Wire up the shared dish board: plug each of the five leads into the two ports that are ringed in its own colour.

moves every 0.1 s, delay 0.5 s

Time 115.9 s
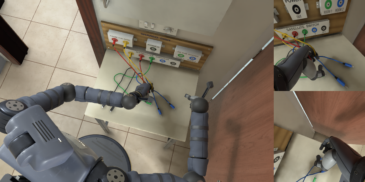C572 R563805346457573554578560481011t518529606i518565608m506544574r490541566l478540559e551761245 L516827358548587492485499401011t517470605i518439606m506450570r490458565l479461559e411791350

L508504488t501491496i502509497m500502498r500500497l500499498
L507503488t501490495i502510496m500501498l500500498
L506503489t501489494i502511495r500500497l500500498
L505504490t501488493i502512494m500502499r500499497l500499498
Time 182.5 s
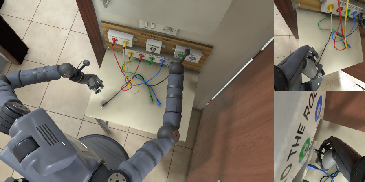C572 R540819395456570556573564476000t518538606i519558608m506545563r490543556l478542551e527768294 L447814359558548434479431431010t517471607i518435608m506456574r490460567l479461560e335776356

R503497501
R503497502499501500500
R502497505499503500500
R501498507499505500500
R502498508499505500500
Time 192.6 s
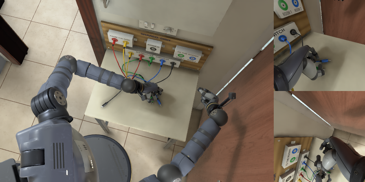C572 R572787354448534579566574511011t517529606i517565608m506544574r490540566l479539559e525754253 L521833354525589462417500444010t517471607i518435608m506456574r490460567l479461560e412780383

L500506500
L500504500
hold
hold
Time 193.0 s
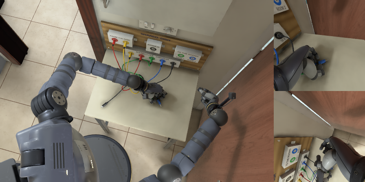C572 R572787354448534579566574511011t517529606i517565608m506544574r490540566l479539559e525754253 L525839352517589458407500463010t518471607i518435608m506456574r490460567l479461560e418777385

Lt499500499
hold
Lt499496500i500504500
Li500505500
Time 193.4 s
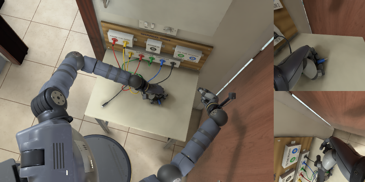C572 R572787354448534579566574511011t517529606i517565608m506544574r490540566l479539559e525754253 L525840352516589457406500465010t518471607i518435608m506456574r490460567l479461560e419777385

Lt499496500i500505500
Lt499497500i500505500
Li501505500
Lt500498500i501505500
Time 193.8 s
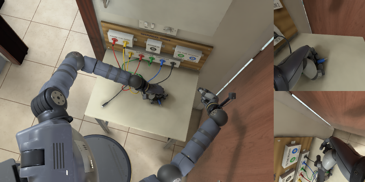C572 R572787354448534579566574511011t517529606i517565608m506544574r490540566l479539559e525754253 L525841352516589457406500465010t518471606i518435608m506456574r490460567l479461560e419777385

Lt500496497i501506496r500500499
Lt502482489i504517488m500500497r500500497l500500498
Lt504472480i506525479
Lt503477485i505522484m500500497r500500497l501500497
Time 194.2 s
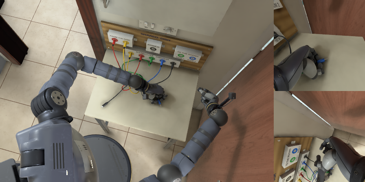C572 R572787354448534579566574511011t517529606i517565608m506544574r490540566l479539559e525754253 L525841352516589457406500465003t518467607i518441608m506456574r490460567l479461560e419777385

Lt502481489i504518488m500500497r500500497
Lt501486492i503514492m500500497r500500497l501499498
Lt501486492m500500497r500500497l501500498
Lm500500497r500500497l500500498
